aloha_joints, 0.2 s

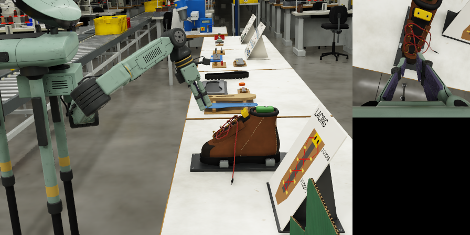R joints 82 110 -59 113 -75 93 33, 665 -142 231, 38 -6 -92, 7 -99 10, 24. Torso joints 617. Base. Camera 463 -1659 647, 7 95 -29, 100 -8 -5
[1.439, 1.916, -1.026, 1.967, -1.318, 1.629, 0.568, 0.20, 0.617, 0.000, 0.000, 0.000]

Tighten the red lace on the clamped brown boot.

[1.564, 1.836, -1.029, 2.076, -1.445, 1.519, 0.862, 0.20, 0.617, 0.000, 0.000, 0.000]
